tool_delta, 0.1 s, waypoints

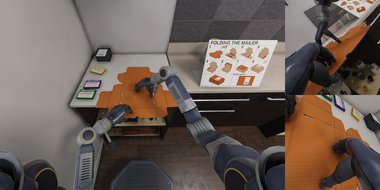R 11 538 455, -1 100 3, -91 -3 42, 92, tips 15 -7 124, 21 101 125, 4 100 126, -12 101 122, -28 101 104. L -84 546 294, 35 82 45, -51 57 -64, 31, tips 15 -24 125, 21 -69 125, 4 -69 125, -12 -70 122, -28 -72 109. Base. Camera 554, 0 77 63, 100 0 0

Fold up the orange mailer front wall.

R501498513503502501500t500502500i500500500m499504500r500500500l500501500 L499491490500500500499t500500500i500500500m500500500l500500500 B500500500
